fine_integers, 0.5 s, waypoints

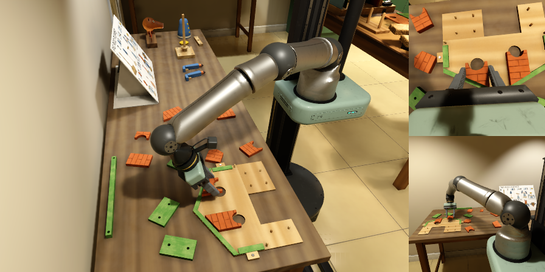R 378 -500 45, 0 53 -85, 100 -1 0, 52. Base. Camera 926 -637 690, -76 16 -63, 21 98 0
37789,-49967,4533,-19140,-18962,-5451,5221,0,0,0

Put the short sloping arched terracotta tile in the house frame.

37882,-50075,4004,-19135,-18985,-5454,4222,3,-1,0
